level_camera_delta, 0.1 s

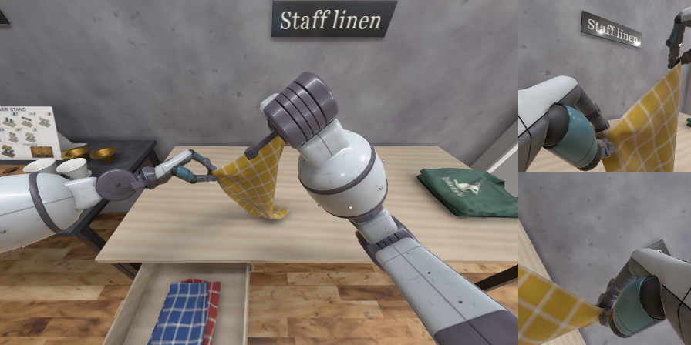R 68 236 465, 32 79 52, -37 -40 84, 0, tips 18 56 151, 31 65 156, 3 60 155. L -159 386 444, 77 63 15, -21 46 -86, 0, tips 21 -50 152, 29 -65 155, 6 -61 153. Base. Head 0 40. Camera 1457, 0 64 77, 100 0 0

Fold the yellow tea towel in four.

R522491492498500510500t508533483i497469485m504487492 L510466497505509506500t506466483i500526488m501509495 B500500500
